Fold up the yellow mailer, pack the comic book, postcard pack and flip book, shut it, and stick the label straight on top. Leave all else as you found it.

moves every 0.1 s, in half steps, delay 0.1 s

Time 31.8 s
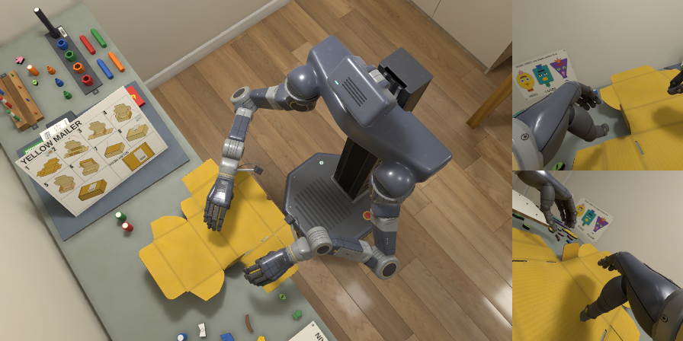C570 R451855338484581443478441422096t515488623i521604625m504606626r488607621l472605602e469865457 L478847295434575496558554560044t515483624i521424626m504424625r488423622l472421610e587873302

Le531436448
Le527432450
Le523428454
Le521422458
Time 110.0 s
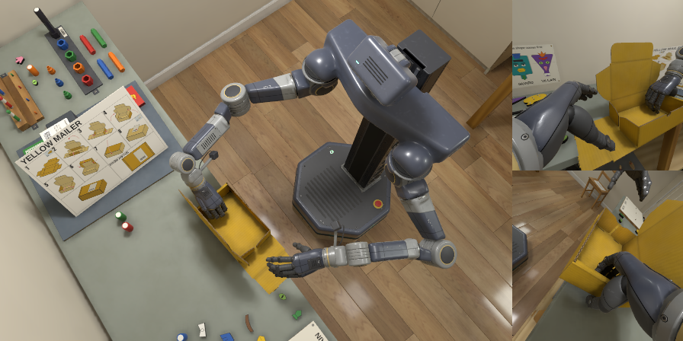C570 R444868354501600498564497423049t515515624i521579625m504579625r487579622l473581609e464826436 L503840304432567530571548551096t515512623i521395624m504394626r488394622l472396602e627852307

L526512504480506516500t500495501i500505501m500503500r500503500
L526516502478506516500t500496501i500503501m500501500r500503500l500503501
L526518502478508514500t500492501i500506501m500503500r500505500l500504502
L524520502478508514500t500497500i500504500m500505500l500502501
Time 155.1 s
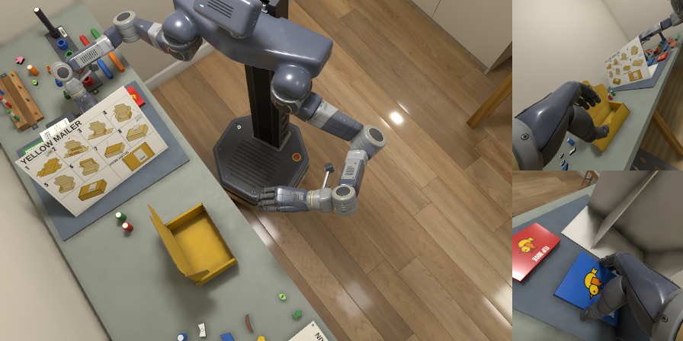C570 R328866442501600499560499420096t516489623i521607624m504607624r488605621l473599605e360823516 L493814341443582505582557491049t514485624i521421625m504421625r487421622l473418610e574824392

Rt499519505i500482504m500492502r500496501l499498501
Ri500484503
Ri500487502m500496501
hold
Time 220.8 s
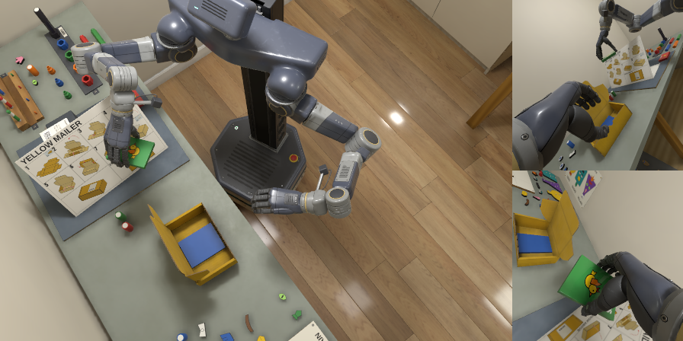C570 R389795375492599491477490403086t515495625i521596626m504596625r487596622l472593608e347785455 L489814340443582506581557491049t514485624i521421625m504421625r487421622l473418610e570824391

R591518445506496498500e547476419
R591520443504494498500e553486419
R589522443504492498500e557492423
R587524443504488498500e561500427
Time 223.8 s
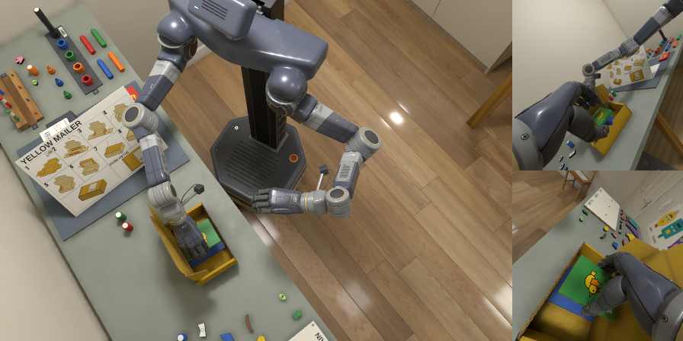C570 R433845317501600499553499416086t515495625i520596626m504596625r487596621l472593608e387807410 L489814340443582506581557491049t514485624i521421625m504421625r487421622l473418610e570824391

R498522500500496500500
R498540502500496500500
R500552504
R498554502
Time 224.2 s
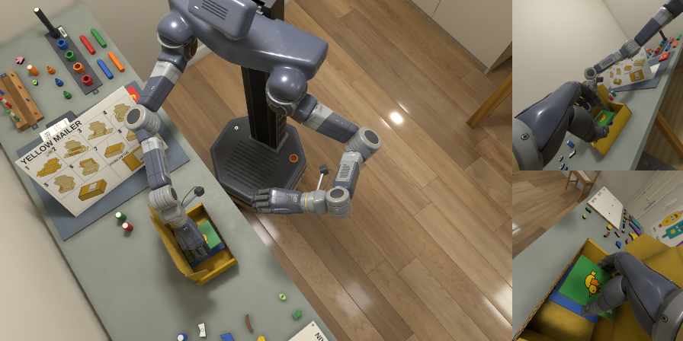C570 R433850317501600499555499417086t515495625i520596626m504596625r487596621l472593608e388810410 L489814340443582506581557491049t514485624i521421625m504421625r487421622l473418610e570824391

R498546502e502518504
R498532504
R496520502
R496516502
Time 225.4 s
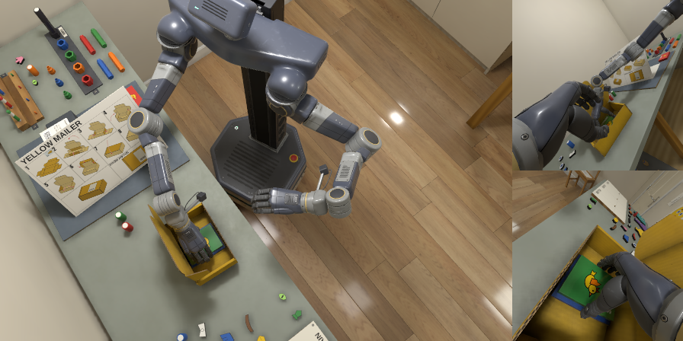C570 R432864317500600499555499417095t516491624i521600626m504601625r487601622l472596607e388816410 L489814340443582506581557491049t514485624i521421625m504421625r487421622l473418610e570824391

hold
Rt499499500m500502500
Ri500501500l500502499
hold
hold
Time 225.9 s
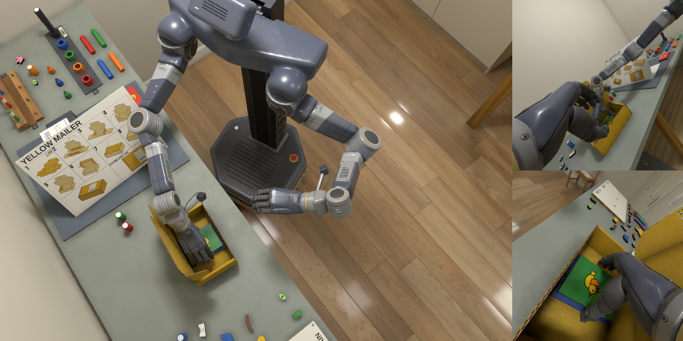C570 R432864317500600499555499417096t515487622i521607624m504607625r487607621l472604602e388816410 L489814340443582506581557491049t514485624i521421625m504421625r487421622l473418610e570824391

hold
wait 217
R498486502
R498470502
R500446504
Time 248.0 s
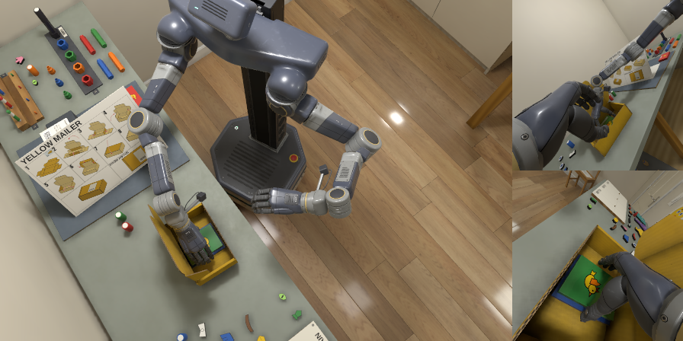C570 R432863317500600499555499417096t515487622i521606624m504607625r487607621l472605602e388816410 L489814340443582506581557491049t514485624i521421625m504421625r487421622l473418610e570824391

R502428508t500502501i500498501m500497501r500498501l500498501
R504414520500504500500e484458500
R508410532500506500500t500505502i500496502m500497501r500494501l500497502e476454504
R513408544500508500500m500496500l500499501
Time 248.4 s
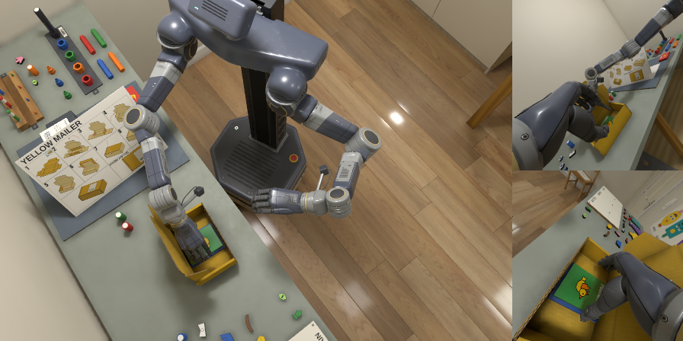C570 R433848318500600499554499416096t515488623i521605624m504605625r487606621l472603603e386809410 L489814340443582506581557491049t514485624i521421625m504421625r487421622l473418610e570824391

R515406550502510500500i500495501m500496500r500495500l500496502
R515404552502510500500t500505501m500496500r500495500l500498501
R517406554500510500500t500505500i500495499m500495500r500495500l501494503e484446508
R519408556500512500500i501496499r500495500l500497502
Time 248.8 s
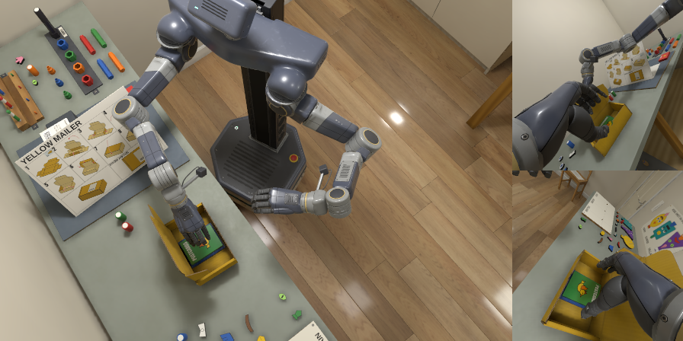C570 R436828328500600499549499413091t515493624i520597627m504601626r487600622l472600605e380799412 L489814340443582506581557491049t514485624i521421625m504421625r487421622l473418610e570824391

R519410558502512500500t500503500i501496499m500496500r500495500
R517418556502510500500t500504500i500499499m500495500r500495500l500496502
R515430550502510500500t500505500i500497500m500495500r500495500l500495502
R511450538502508500500m500495500e502466506
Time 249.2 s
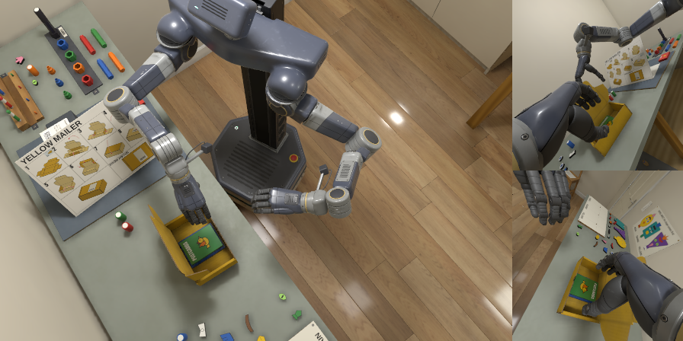C570 R440809339500600499541499409081t515498625i521593626m504596625r487594622l472595607e378788415 L489814340443582506581557491049t514485624i521421625m504421625r487421622l473418610e570824391

R506468526t500504500i500497500m500496500e502472506
R502482514500502500500t500502500i500500499m500499500e502488502
Rt500508501i500497500m500498500e502498500
Rt500502500i500501500m500499500
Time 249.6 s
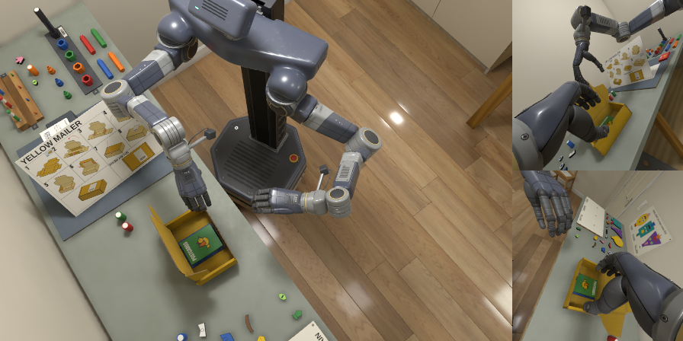C570 R442801345500600500537500407072t515503625i521589626m504591625r487590622l472591608e378783416 L489814340443582506581557491049t514485624i521421625m504421625r487421622l473418610e570824391

Rt500507500i500496500m500497500
Rt500499500i500499500m500499500
Rt500497500i500501500 B500504498
Ri500502500m500501500 B500511493
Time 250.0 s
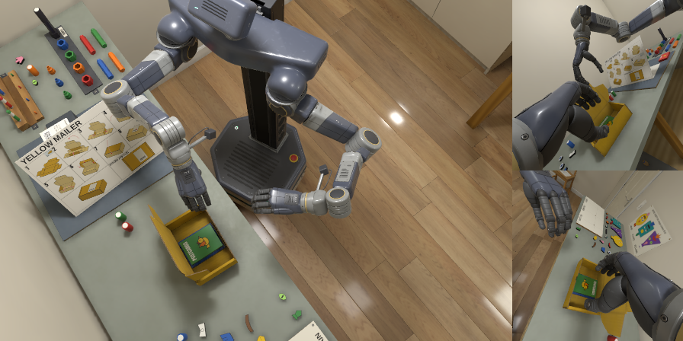C570 R442801345500600500537500407064t515509625i521587625m504589625r487590622l472591608e378783416 L489814340443582506581557491049t514485624i521421625m504421625r487421622l473418610e570824391

R502500502 B500519488
B500526484
B500533480
B501539476
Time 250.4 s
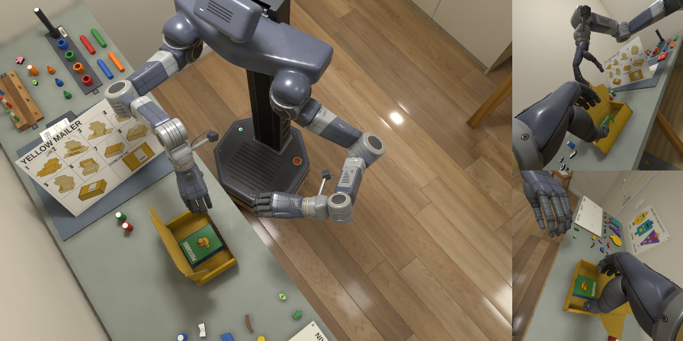C570 R444801342500600500534500406070t515504625i521589625m504589625r487590622l472591608e383783415 L491814336443582507581557488049t514485624i521421625m504421625r487421622l473418610e574824384

B501544472
B501549469
B501554467
B502557465
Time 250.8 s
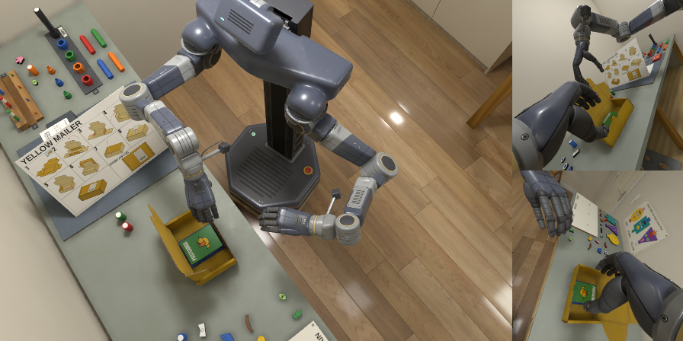C570 R450801335500600500526500403070t515504625i521589625m504589625r487590622l472591608e395783412 L496814324444582512580557482049t514485624i521421625m504421625r487421622l473418610e582824365

B502559463
B502561462
B502561462
B502561462
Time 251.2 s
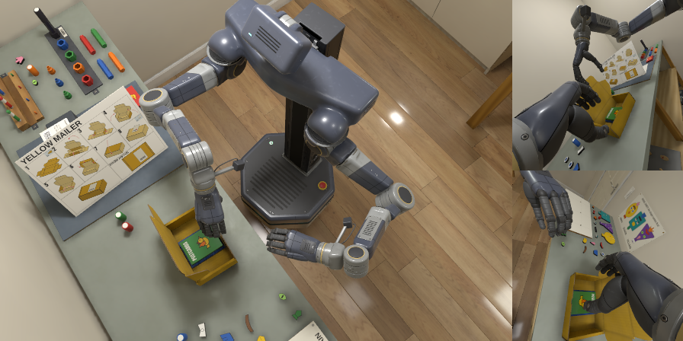C570 R457801323500600500515500401070t515504625i521589625m504589625r487590622l472591608e410783407 L502814308446582518577557473049t514485624i521421625m504421625r487421622l473418610e591824339

B502559463
B502557464
B502554466
B501550469
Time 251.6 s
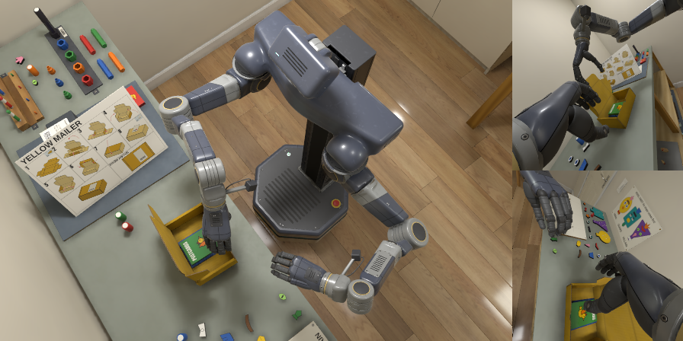C570 R462801311500600500504500400070t515504625i521589625m504589625r487590622l472591608e425783400 L505814291448582524574557464049t514485624i521421625m504421625r487421622l473418610e598824312

B501544472
B501539476
B500533479
B500526483
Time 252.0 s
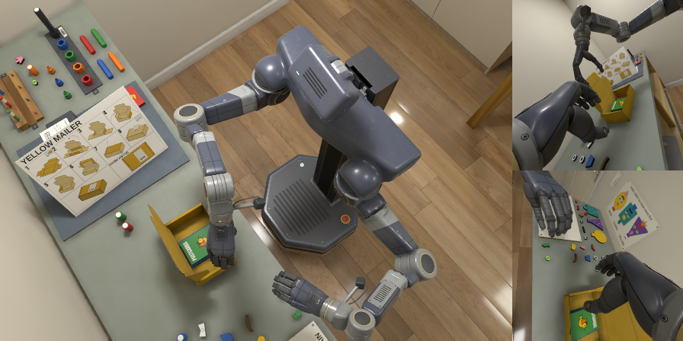C570 R465801302500600500495500400070t515504625i521589625m504589625r487590622l472591608e436783393 L506814278450582529570557458049t514485624i521421625m504421625r487421622l473418610e600824291

B500519488
B500511493
hold
hold
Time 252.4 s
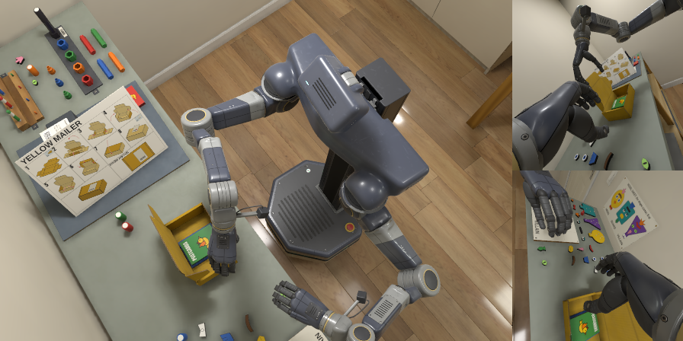C570 R466801297500600500491500400070t515504625i521589625m504589625r487590622l472591608e441783390 L506814272452582531569557455049t514485624i521421625m504421625r487421622l473418610e601824281

hold
hold
hold
hold
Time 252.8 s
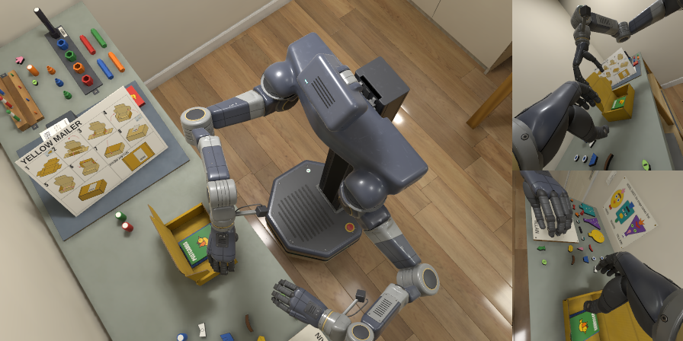C570 R465801298500600500491500400070t515504625i521589625m504589625r487590622l472591608e441783390 L506814273452582531569557455049t514485624i521421625m504421625r487421622l473418610e601824281

hold
hold
hold
R496502516
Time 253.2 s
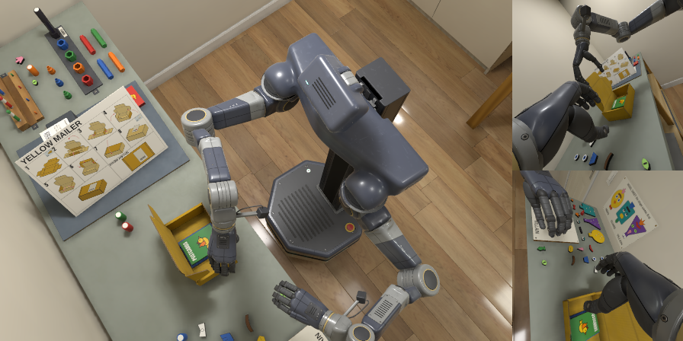C570 R466801298500600500491500400070t515504625i521589625m504589625r487590622l472591608e441783390 L506814272452582531569557455049t514485624i521421625m504421625r487421622l473418610e601824281

R490508530
R479516554
R467520576500502500500
R461524593e461526585 L500498504
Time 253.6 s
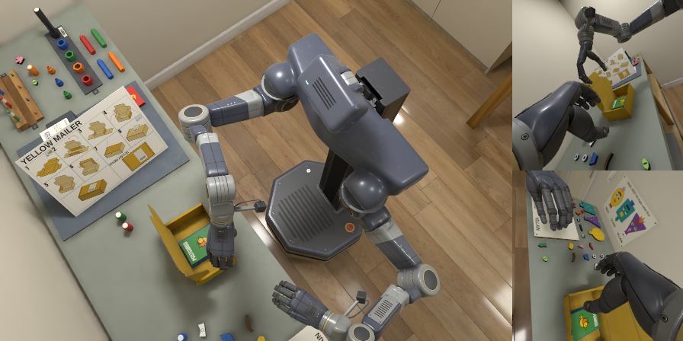C570 R463803304500600500491500400070t515504625i521589625m504589625r487590622l472591608e437785396 L506814272451582531569557455049t514485624i521421625m504421625r487421622l473418610e601824281

R461526599500502500500e465526595
R462528603502504500500e473532592
R462526603502504500500e481532594
R464526603502504502500
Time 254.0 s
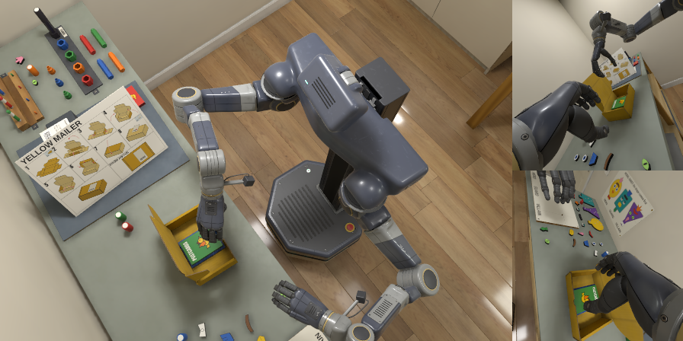C570 R455809325499600500488500401070t515504625i521589625m504589625r487590622l472591608e430791416 L506814272452582531569557455049t514485624i521421625m504421625r487421622l473418610e601824281

R464526605502506502500
R464526605502506500500
R464526603500506500500e515540600
R464526603502508502500e524536602
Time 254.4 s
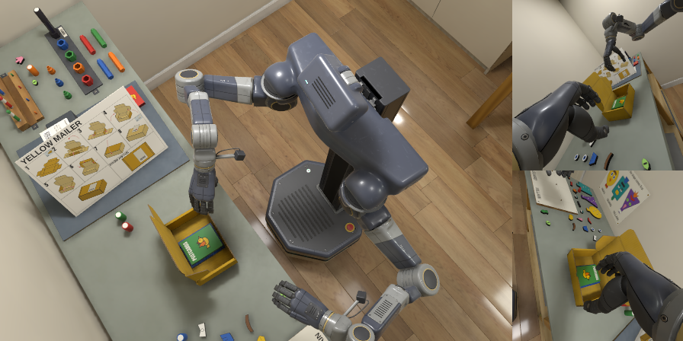C570 R447815347499600500484500401070t515504625i521589625m504589625r487590622l472591608e429800438 L506814272452582531569557455049t514485624i521421625m504421625r487421622l473418610e601824281

R464524603502508502500e531544596
R462524603502508502500e541544593
R459524601502508502500
R457524601502508502500
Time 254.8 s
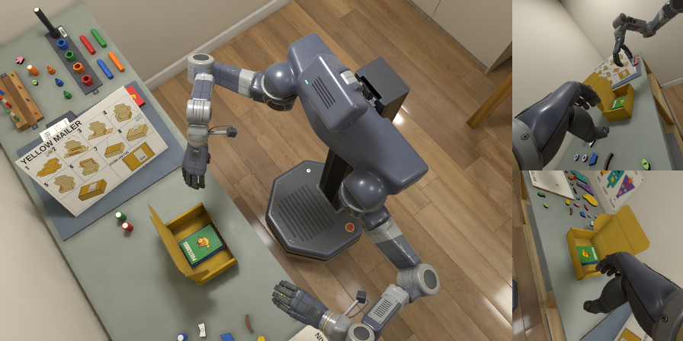C570 R438821369497600501478500402070t515504625i521589625m504589625r487590622l472591608e436810460 L506814272452582531569557455049t514485624i521421625m504421625r487421622l473418610e601824281

R455526599502510502500
R455526599502512502500e563538565
R455524599502512502500e563534557
R453524599502510502500e561534545
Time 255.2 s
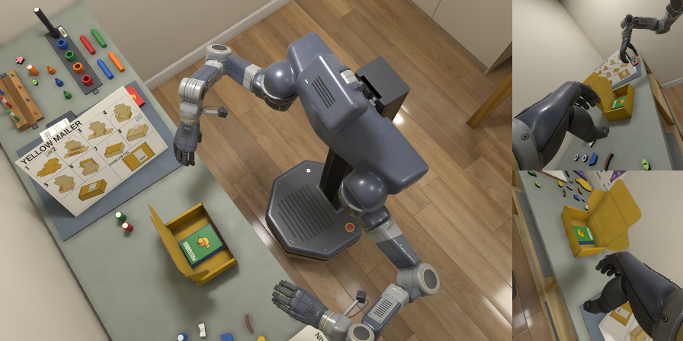C570 R429826391496600502471500404070t515504625i521589625m504589625r487590622l472591608e450820476 L506814272452582531569557455049t514485624i521421625m504421625r487421622l473418610e601824281

R451524597502512502500r500499500e559530537
R449524595502514502500t500502500i500498500m500499500e554524531
R447526593502514502500t500500499i500499500e546520523
R443526591502514504500t500502500i500498500e538518517
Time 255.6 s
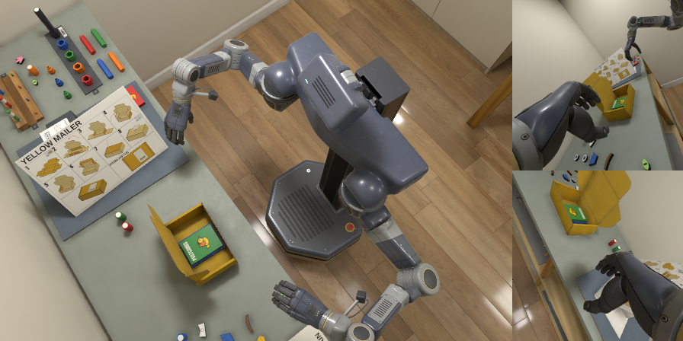C570 R418832412495600503462501407069t515504625i521589625m504589625r487590622l472591608e463827485 L506814273452582531569557455049t514485624i521421625m504421625r487421622l473418610e601824281

R439524589502514504500t500499500i500501500e528512514
R437524587502516504500e520506510
R433524583502518504500e512502506
R429524581504518504500e504498502
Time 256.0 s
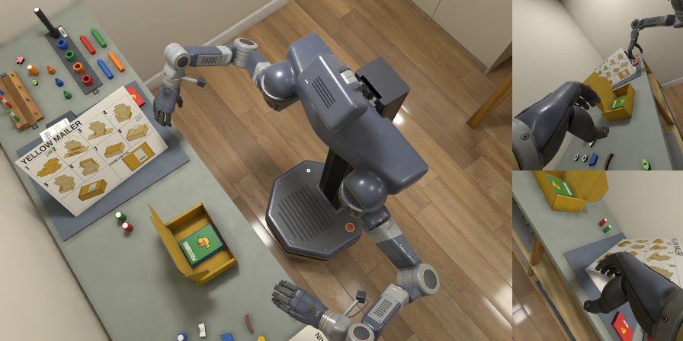C570 R405837431493600505452501412069t515505625i521588625m504589625r487590622l472591608e470830488 L506814273452582531569557455049t514485624i521421625m504421625r487421622l473418610e601824281

R425524577504518504500e494494498
R421522569502520506500e486492496
R417522563502522506500e478490492
R411522555502522506500e468484488
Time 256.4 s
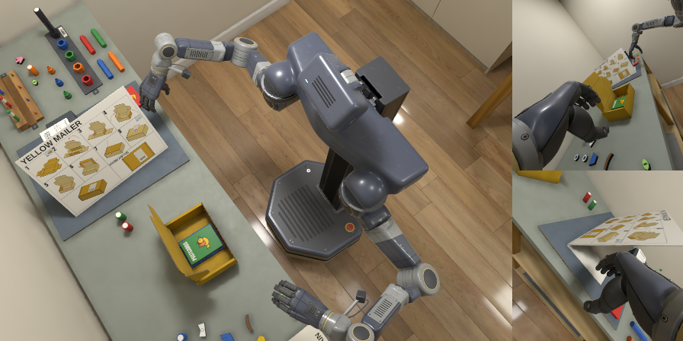C570 R388843448492599507440501420069t515504625i521589625m504589625r487590622l472591608e469829488 L506814273452582531569557455049t514485624i521421625m504421625r487421622l473418610e601824281

R405518547502522506500
R403518539504524506500
R406518531504522508500
R426518521502518506500
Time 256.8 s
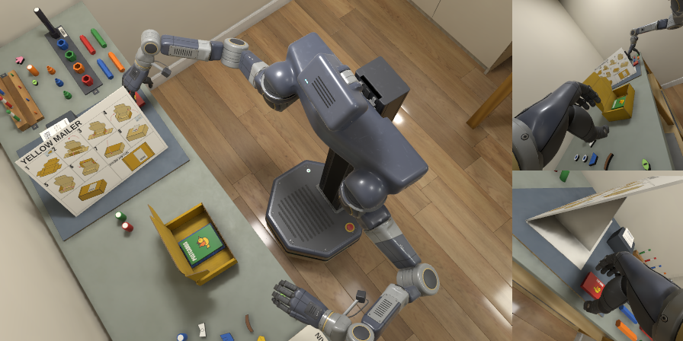C570 R368848460491599511428500431069t515504625i521589625m504589625r487590622l472591608e460825484 L506814273452582531569557455049t514485624i521421625m504421625r487421622l473418610e601824281

R450518515502512504500
R474522508502506504500
R492524502500502504500
hold
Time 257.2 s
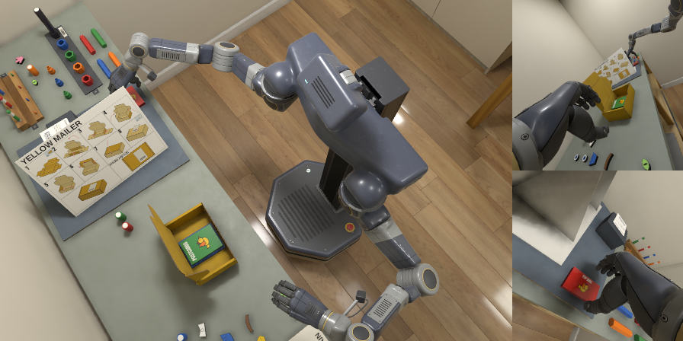C570 R356853464489599513421500438069t515504625i521589625m504589625r487590622l472591608e454823479 L506814273452582531569557455049t514485624i521421625m504421625r487421622l473418610e601824281

R502502500
hold
hold
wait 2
R504498496
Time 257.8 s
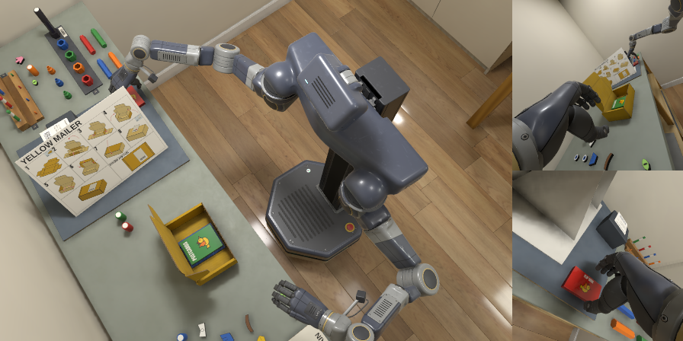C570 R356855464488598513421499438069t515504625i521589625m504589625r487590622l472591608e454825479 L506814273452582531569557455049t514485624i521421625m504421625r487421622l473418610e601824281

hold
hold
hold
R502510500
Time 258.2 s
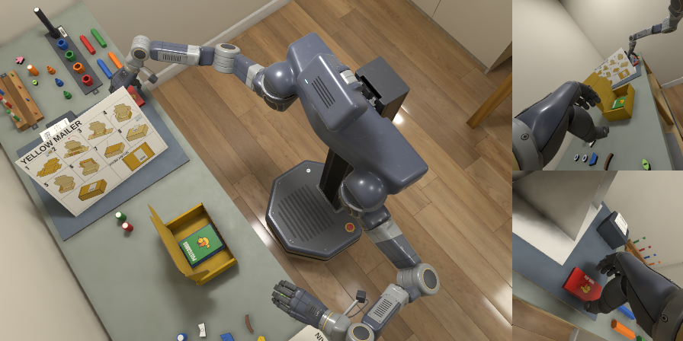C570 R356855463488598513421499438069t515504625i521589625m504589625r487590622l472591608e455825479 L506814273452582531569557455049t514485624i521421625m504421625r487421622l473418610e601824281

R504520498500502500500
R504532496e506512500
R504538496
R504534498
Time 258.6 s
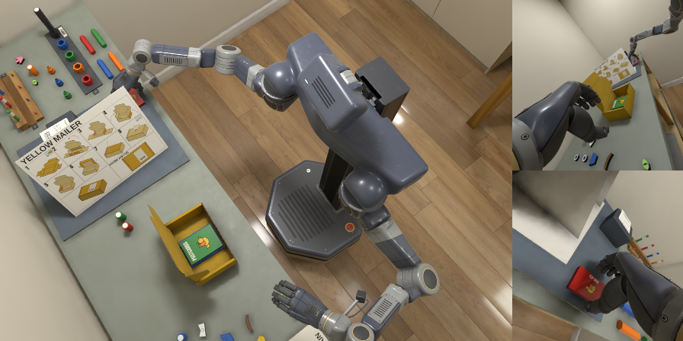C570 R356861463489598513421499439069t515504625i521589625m504589625r487590622l472591608e455827479 L506814273452582531569557455049t514485624i521421625m504421625r487421622l473418610e601824281

R502524500
R502510500
R502502500
hold
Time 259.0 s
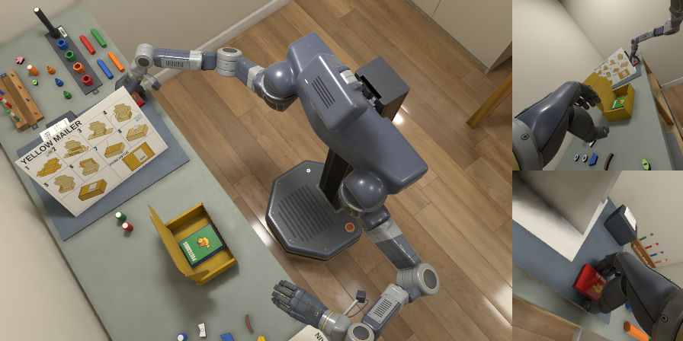C570 R356865463488598513421499439069t515504625i521589625m504589625r487590622l472591608e456830478 L506814273452582531569557455049t514485624i521421625m504421625r487421622l473418610e601824281

Rt500502500i500497500m500497500r500497500l501497501
Rt500503500
hold
Rt500503500i500498500l500499500
Rt500501500i500497500m500497500r500497500l500499500
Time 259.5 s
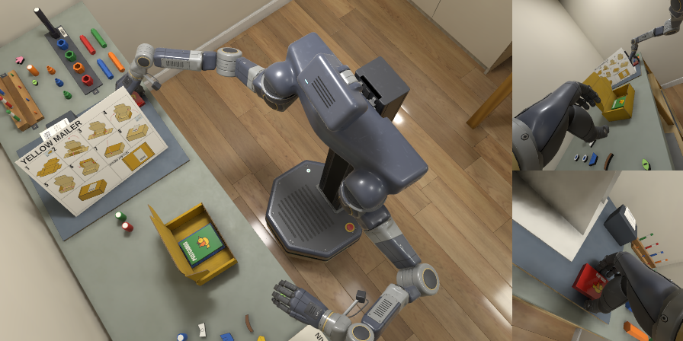C570 R356865463488598513421499439064t515507625i521586625m504586625r487587622l473589609e456830478 L506814273452582531569557455049t514485624i521421625m504421625r487421622l473418610e601824281

Rt500503500i500496500m500496500r500496500l500497500
Rt500503500m500497500l500497500
Rt500499500i500499500m500499500
Rt500505500i500497500m500498500
Rt500502500i500499500m500500499
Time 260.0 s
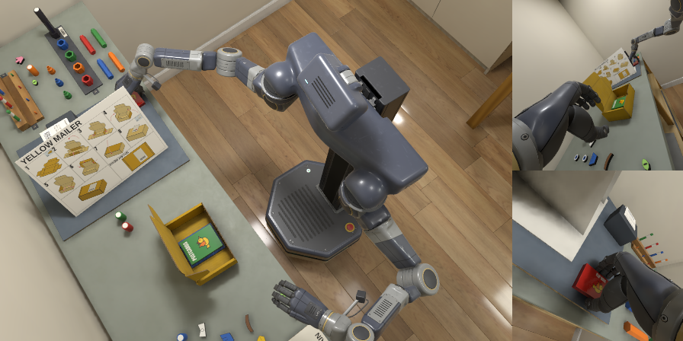C570 R356865463488598513421499439058t515510625i521582625m504583626r488583622l473585609e456830478 L506814273452582531569557455049t514485624i521421625m504421625r487421622l473418610e601824281

Rt500504500i500498500m500499500r500494500l500494500
Ri500497500m500497500r500497500l500498500
Rt500504500i500495500m500495500r500495500l500497500
Rt500499500i500495500m500495500r500495500l500497500
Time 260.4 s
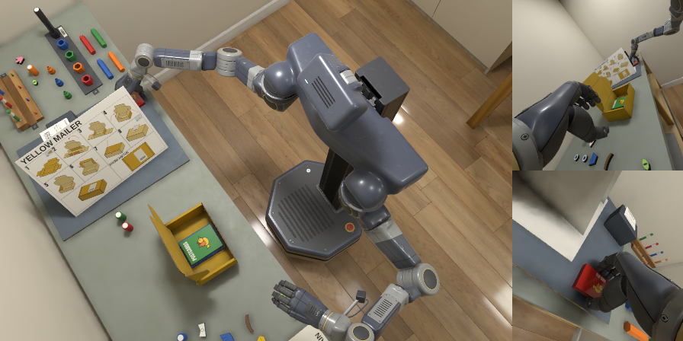C570 R356865463488598513421499439054t515512625i521581625m504581625r487580622l473581610e456830478 L506814273452582531569557455049t514485624i521421625m504421625r487421622l473418610e601824281

Rt500502500i500499500m500499500l500495500
Rt500510499i500497500
Rt501518497i500495499m500499499r500499500
Rt501520497i500493499m500496499
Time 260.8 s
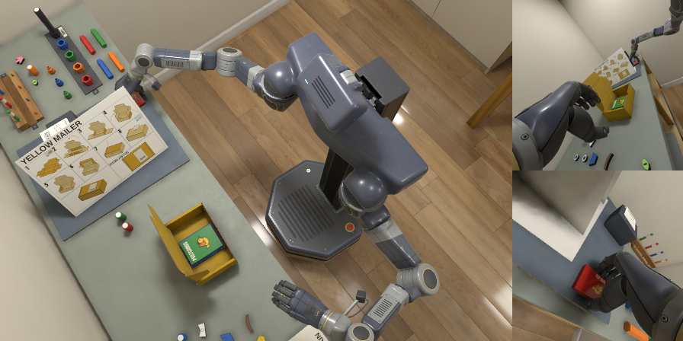C570 R356865463488598513421499439052t515511625i521578626m504579625r487576622l473577610e456830478 L506814273452582531569557455049t514485624i521421625m504421625r487421622l473418610e601824281

Rt500519497i500490498m500493498r500498499l500498500
Ri500488499m500492499
Rm500493499
hold
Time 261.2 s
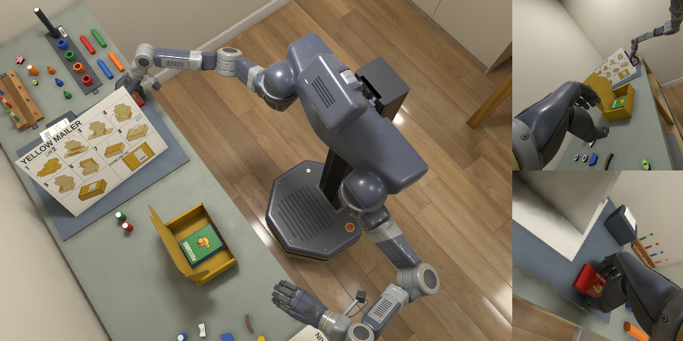C570 R356865463488598513421499439050t516514624i521579625m504579625r487577621l473575610e456830478 L506814273452582531569557455049t514485624i521421625m504421625r487421622l473418610e601824281

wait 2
R502488500
R502474500
R502458500
R508450498
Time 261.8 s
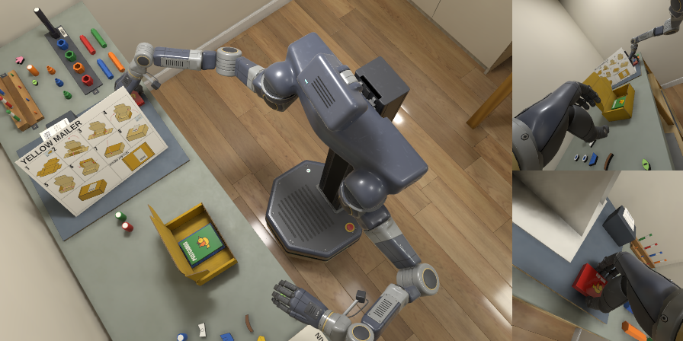C570 R356863463488598513421499439050t516514624i521579626m504579625r487577621l473575610e456829479 L506814273452582531569557455049t514485624i521421625m504421625r487421622l473418610e601824281

R522458492500494500500
R540472483500488500500
R564480473500480500500e534512523
R584484467500474500500e546518527
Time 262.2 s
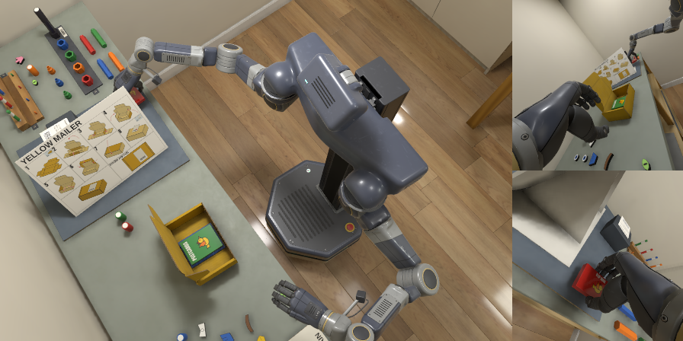C570 R361855461488598513424499436050t516514624i521579626m504579625r487577621l473575610e458827481 L506814273452582531569557455049t514485624i521421625m504421625r487421622l473418610e601824281

R595486461500470498500
R597486455498470498500t499518497r501499500
R595484449498468498500
R591482443500468498500e532516510
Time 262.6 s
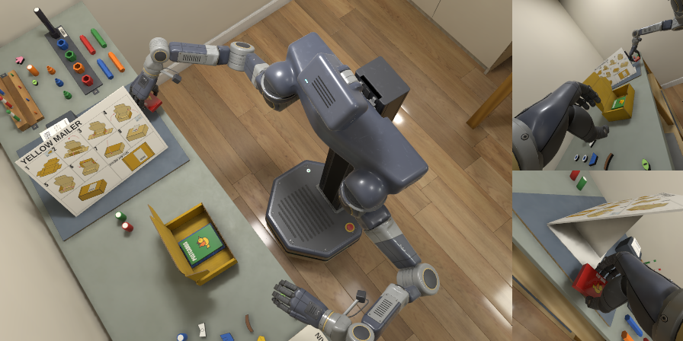C570 R379851452485598510438499421050t515514624i521579626m504579625r487577621l473575610e468833486 L506814273452582531569557455049t514485624i521421625m504421625r487421622l473418610e601824281

R585480437500468500500e522510506
R581478433500466498500e512508502
R577476427498466498500e500504498
R571476423498468498500e492500496
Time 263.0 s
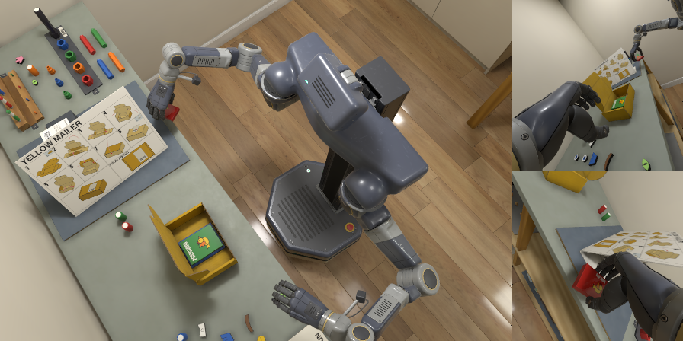C570 R398847438483598507460499409050t514514624i521578626m504579626r488577621l473575610e474836487 L506814273452582531569557455049t514485624i521421625m504421625r487421622l473418610e601824281

R565478417500468498500e480496492
R561476415500468500500e470492486
R555476411498468500500e462490483
R549478409498470498500e452486477
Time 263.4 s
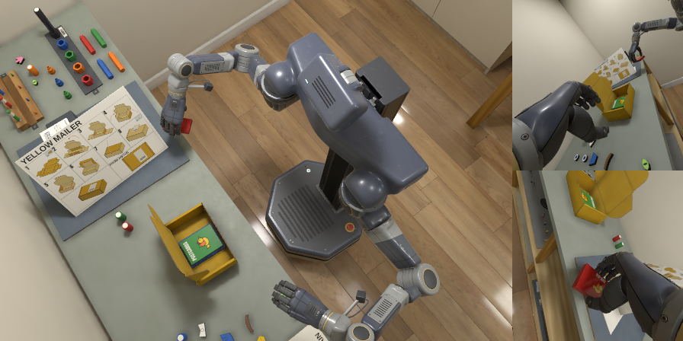C570 R410843422483598503480499402050t514514624i521578626m504579626r488577621l473575610e470835485 L506814273452582531569557455049t514485624i521421625m504421625r487421622l473418610e601824281

R543480405500472498500e442482469
R539480403500472500500e437478463
R535484401500474500500e435478455
R533488400498476500500e435478443
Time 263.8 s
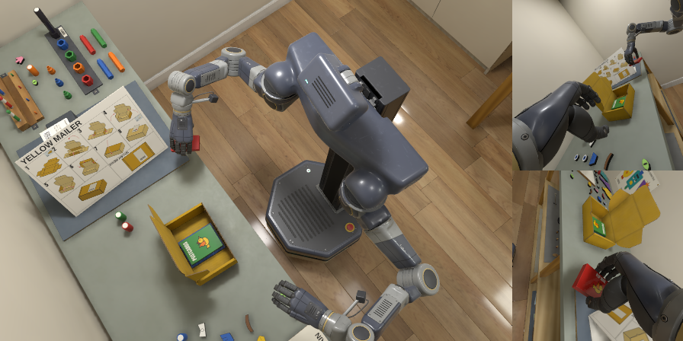C570 R421838399483599499505499400050t514514624i521578626m504579626r488577621l473575610e458831479 L506814272452582531569557455049t514485624i521421625m504421625r487421622l473418610e601824281

R527490400498476500500t501518498r500499500e437478437
R523490400498476500500e439476429
R520494398498478500500e445478423
R518498398498480500500e451480419
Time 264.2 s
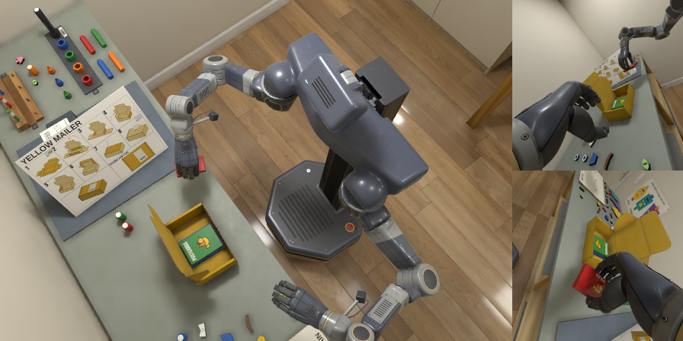C570 R426836379484599496521499402050t514514624i521578626m504579626r488577621l473575610e444826465 L506814272452582531569557455049t514485624i521421625m504421625r487421622l473418610e601824281

R514502398498482500500e459482415
R512506398498482502500e465482409
R514510398500482502500e473486410
R514512398500484500500e479486408
